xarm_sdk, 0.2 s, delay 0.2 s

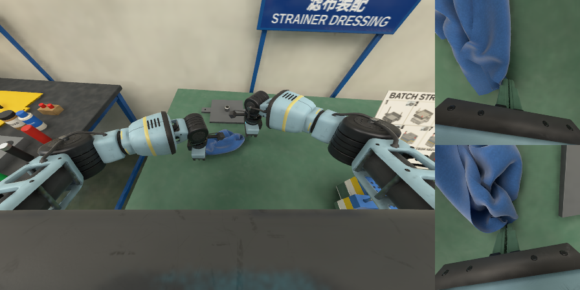R 590 -144 14, 0 1 -100, 100 -2 0, 2. L 488 68 14, 10 -1 -100, -100 2 -10, 0. Base. Head 0 54. Camera 151 0 568, 58 0 -81, 0 -100 0
right.set_servo_cartesian([590.2, -144.4, 13.8, 179.8, -0.5, 88.7])
right.set_gripper_position(16)
left.set_servo_cartesian([487.7, 68.3, 13.5, -174.5, -0.4, -91.2])
left.set_gripper_position(2)
base.move(0.0, 0.0, 0.0)
head.move(-0.1, 54.5)

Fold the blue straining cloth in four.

right.set_servo_cartesian([589.3, -144.4, 9.8, 180.0, -0.4, 88.7])
right.set_gripper_position(23)
left.set_servo_cartesian([487.6, 68.1, 11.5, -174.5, -0.3, -91.1])
left.set_gripper_position(233)
head.move(-0.2, 54.4)
